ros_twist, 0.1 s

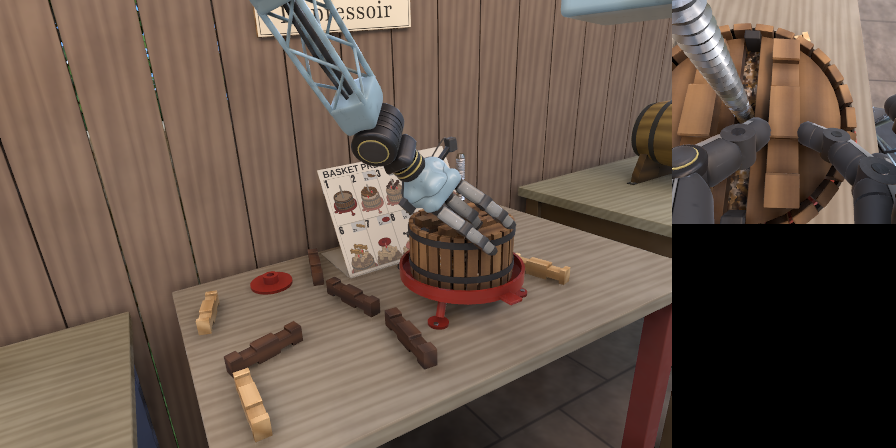R 391 -219 203, -35 -58 -73, -86 51 0, 21, tips 0 -23 175, 30 94 176, 0 21 176, -30 94 176. Camera 120 602 525, 55 -76 -34, -83 -55 -9

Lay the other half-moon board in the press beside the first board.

twist: {linear: {x: 0.000, y: 0.000, z: 0.000}, angular: {x: 0.00, y: 0.00, z: 0.00}}
gripper: {position: 0.007}
thumb: {thumb_x: 0.000, thumb_y: -0.125, thumb_z: 0.050}
index: {index_x: 0.000, index_y: 0.000, index_z: 0.000}
middle: {middle_x: 0.000, middle_y: 0.166, middle_z: 0.080}
ring: {ring_x: 0.000, ring_y: 0.000, ring_z: 0.000}
